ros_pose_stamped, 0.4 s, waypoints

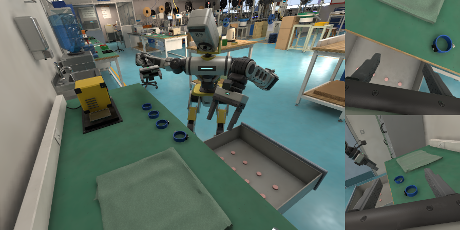R 438 -243 400, 86 50 -9, 49 -87 -6, 85. L 647 114 313, 41 -30 -86, -59 -81 0, 85. Camera 1163 120 663, -80 -30 -52, -30 95 -8
right_pose: {position: {x: 0.4384, y: -0.2434, z: 0.4004}, orientation: {x: -0.718, y: -0.170, z: -0.647, w: 0.192}}
right_gripper: {position: 0.0851}
left_pose: {position: {x: 0.6471, y: 0.1140, z: 0.3134}, orientation: {x: 0.918, y: -0.298, z: 0.249, w: 0.080}}
left_gripper: {position: 0.0848}

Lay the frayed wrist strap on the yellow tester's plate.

right_pose: {position: {x: 0.4603, y: -0.2216, z: 0.3952}, orientation: {x: -0.718, y: -0.167, z: -0.648, w: 0.193}}
left_pose: {position: {x: 0.6499, y: 0.1344, z: 0.3176}, orientation: {x: 0.920, y: -0.291, z: 0.248, w: 0.079}}
